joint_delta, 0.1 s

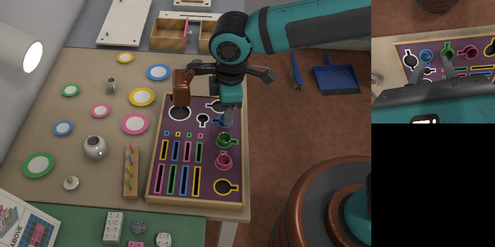R joints 9 -8 122 0 68 -18, 532 -76 89, -3 0 -100, -17 99 0, 44. Camera 560 505 731, 8 -64 -77, -99 -12 0

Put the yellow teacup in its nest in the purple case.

R573523471473528312500
